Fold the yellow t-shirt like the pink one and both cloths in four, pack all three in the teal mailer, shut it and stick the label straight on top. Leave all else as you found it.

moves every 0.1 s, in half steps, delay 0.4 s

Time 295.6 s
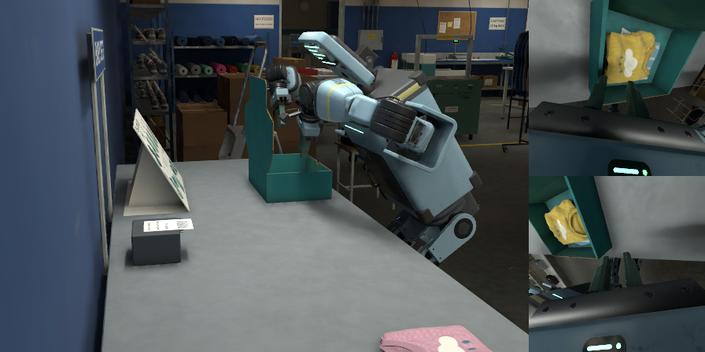C513 R516578787510588454480547586022e549562872 L531583686487591540487459590032e581546603

L513458467495510503500e511504495
L511458468493514504500e505506496
L508458467492518506500
L507456470491524509500
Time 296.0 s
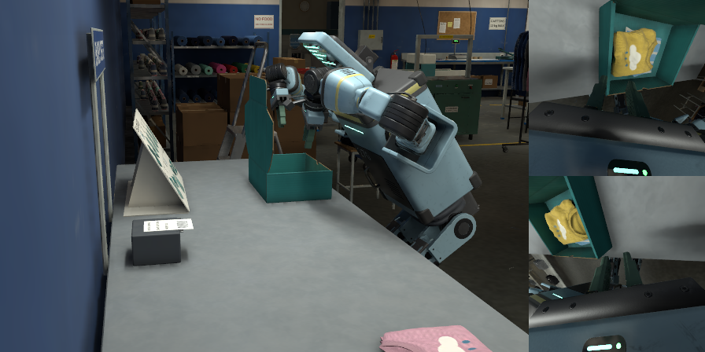C513 R516578787510588454480547586022e549562872 L534574678488592538493461592032e587544601

L507454470489526510500
L506456472489526510500
L504462476491524509500
L502470481493520508500
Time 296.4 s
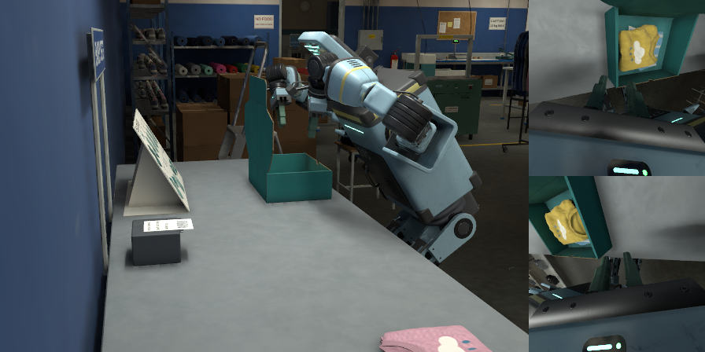C513 R516578787510588454480547586022e549562872 L536565671488593534506466594032e589544600

L502476486495516507500
L503486492497510504500
hold
hold
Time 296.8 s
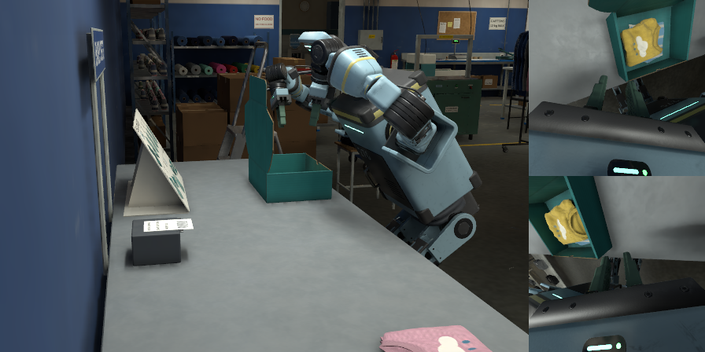C513 R516578787510588454480547586022e549562872 L538556665487595530526474593032e590542600

hold
B493500500
B479500499
B466500498
B461501498
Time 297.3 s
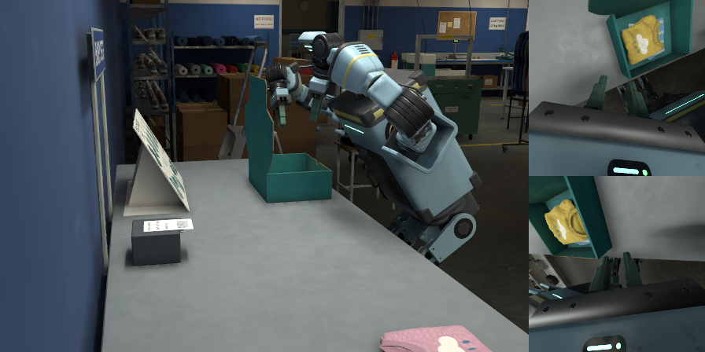C513 R516578787510588454480547586022e549562872 L538553664487595529532477592032e590541601

B469501498
B485500499
hold
hold
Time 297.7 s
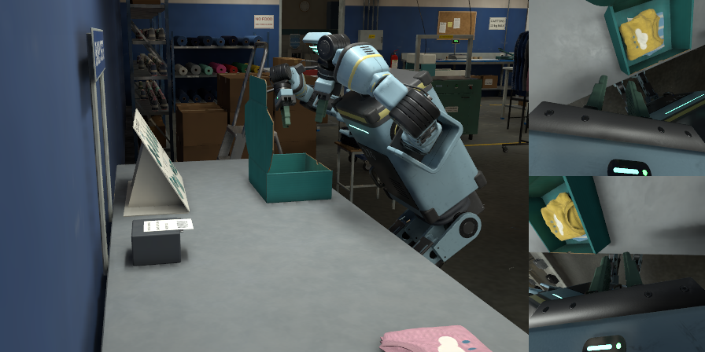C513 R524579789510588454481547586022e557562874 L545553666487595529532476592032e597541602

hold
hold
hold
L498500501
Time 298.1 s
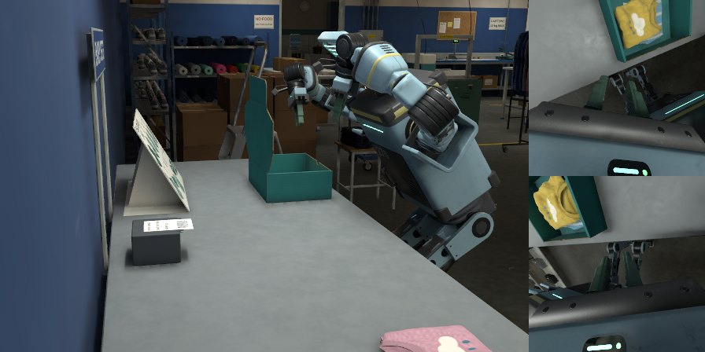C513 R533578792509588454481547586022e566562876 L554553668487595529533477592032e605541604

hold
hold
hold
R494488496499494503508 L492496497500504500497
